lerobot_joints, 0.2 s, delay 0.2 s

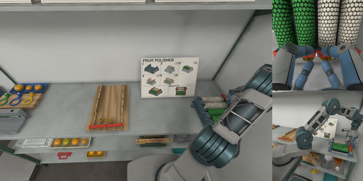R joints 55 -2 38 77 -1 64 -5, 442 -506 91, 1 -1 -100, 68 -73 2, 33, tips 0 -25 158, 25 0 157, 0 26 157, -26 0 157. Torso joints 587. Base. Camera 19 159 719, 68 -4 -73, -5 -100 0
{"j1.pos": 54.8, "j2.pos": -2.3, "j3.pos": 38.0, "j4.pos": 77.5, "j5.pos": -0.6, "j6.pos": 63.5, "j7.pos": -4.9, "grip.pos": 20, "thumb_x.pos": 0.0, "thumb_y.pos": -25.5, "thumb_z.pos": 157.6, "index_x.pos": 24.8, "index_y.pos": 0.0, "index_z.pos": 157.2, "middle_x.pos": 0.0, "middle_y.pos": 26.1, "middle_z.pos": 157.3, "ring_x.pos": -26.0, "ring_y.pos": 0.0, "ring_z.pos": 157.4, "t1.pos": 586.9, "forward.pos": 0.0, "left.pos": 0.0, "turn_left.pos": 0.0}

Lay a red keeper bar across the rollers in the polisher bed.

{"j1.pos": 54.5, "j2.pos": -2.3, "j3.pos": 36.8, "j4.pos": 77.5, "j5.pos": -0.4, "j6.pos": 65.3, "j7.pos": -5.0, "grip.pos": 27, "thumb_x.pos": 0.0, "thumb_y.pos": -34.9, "thumb_z.pos": 160.6, "index_x.pos": 39.1, "index_y.pos": 0.0, "index_z.pos": 161.1, "middle_x.pos": 0.0, "middle_y.pos": 27.1, "middle_z.pos": 158.1, "ring_x.pos": -26.2, "ring_y.pos": 0.0, "ring_z.pos": 157.3, "t1.pos": 586.5, "forward.pos": 0.0, "left.pos": 0.0, "turn_left.pos": 0.0}
